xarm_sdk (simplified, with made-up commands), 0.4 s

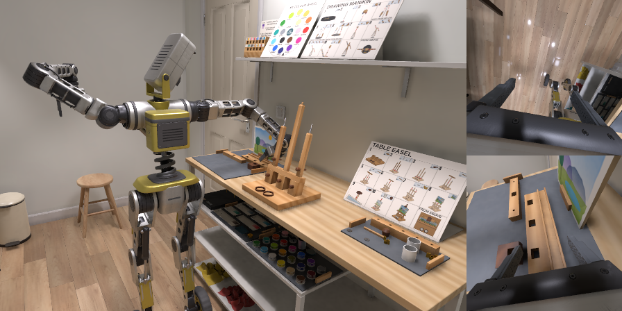R -5 -629 65, 75 -3 -66, -4 -100 0, 90. L 382 315 329, 0 0 -100, 0 -100 0, 110. Base. Camera -1375 502 612, 80 -52 -29, -54 -84 3
right.set_servo_cartesian([-5.3, -628.9, 65.2, 179.9, -48.5, -2.4])
right.set_gripper_position(692)
left.set_servo_cartesian([381.7, 314.6, 329.3, 180.0, 0.0, 0.1])
left.set_gripper_position(850)
base.move(0.0, 0.0, 0.0)

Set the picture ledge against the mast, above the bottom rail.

right.set_servo_cartesian([-6.5, -626.3, 46.4, 179.8, -48.0, -1.8])
